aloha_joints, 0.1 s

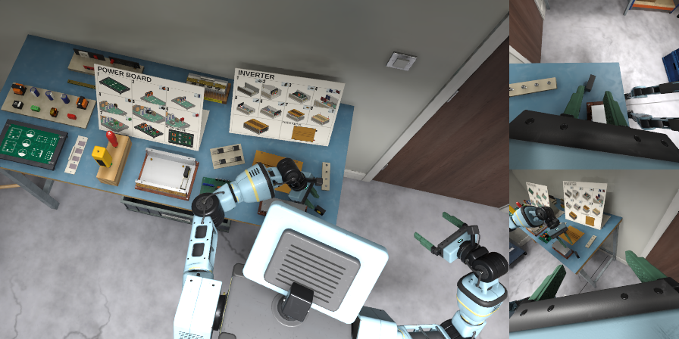R joints 42 66 28 113 -76 91 -16, 428 -413 378, 58 57 -57, 71 -71 1, 110. L joints 91 12 -72 74 -84 72 -53, 519 -68 108, -17 -59 -79, -96 28 0, 36. Torso joints 447. Base. Camera -7 157 1738, 35 1 -94, 19 -98 6
[1.580, 0.218, -1.255, 1.288, -1.471, 1.253, -0.925, 0.33, 0.726, 1.147, 0.489, 1.977, -1.321, 1.586, -0.287, 1.00, 0.447, 0.000, 0.000, 0.000]

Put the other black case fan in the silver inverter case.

[1.590, 0.090, -1.270, 1.118, -1.447, 1.299, -1.077, 0.33, 0.726, 1.146, 0.490, 1.978, -1.321, 1.585, -0.287, 1.00, 0.447, 0.000, 0.000, 0.000]
